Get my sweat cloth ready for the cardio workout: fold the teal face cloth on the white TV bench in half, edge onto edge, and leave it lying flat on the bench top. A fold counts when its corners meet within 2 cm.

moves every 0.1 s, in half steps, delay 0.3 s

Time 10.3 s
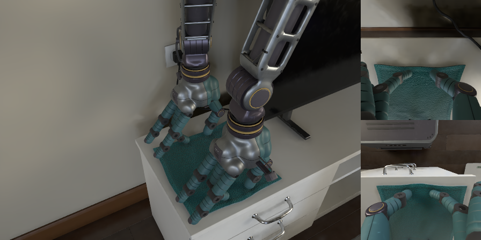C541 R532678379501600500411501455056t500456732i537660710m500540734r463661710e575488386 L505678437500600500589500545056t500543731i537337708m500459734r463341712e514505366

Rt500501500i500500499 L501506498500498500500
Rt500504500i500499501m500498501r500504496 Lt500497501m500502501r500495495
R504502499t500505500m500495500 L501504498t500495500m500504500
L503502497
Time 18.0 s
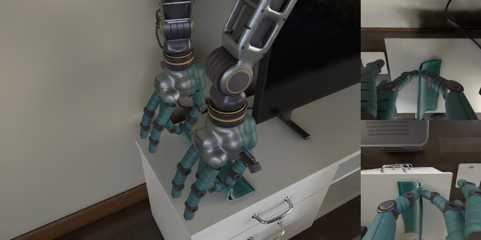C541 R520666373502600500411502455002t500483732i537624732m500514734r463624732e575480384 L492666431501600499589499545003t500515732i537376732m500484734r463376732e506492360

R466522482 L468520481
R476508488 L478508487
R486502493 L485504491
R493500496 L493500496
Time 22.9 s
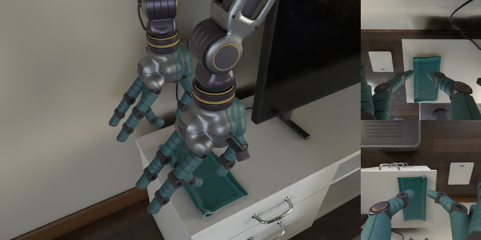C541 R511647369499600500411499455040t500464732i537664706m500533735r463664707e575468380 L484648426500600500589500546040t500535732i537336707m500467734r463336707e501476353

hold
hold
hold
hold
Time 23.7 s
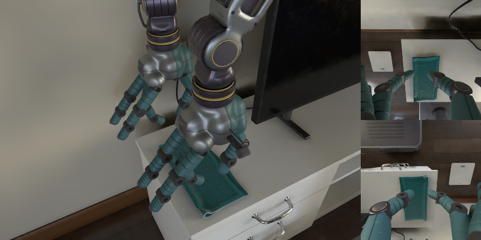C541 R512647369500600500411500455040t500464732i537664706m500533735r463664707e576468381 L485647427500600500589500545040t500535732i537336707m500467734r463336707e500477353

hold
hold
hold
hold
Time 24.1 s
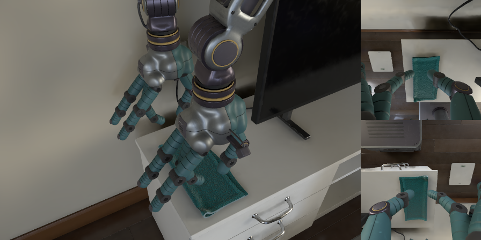C541 R512647369500600500411500455040t500464732i537664706m500533735r463664707e576468381 L485647427500600500589500545040t500535732i537336707m500467734r463336707e500477353

done
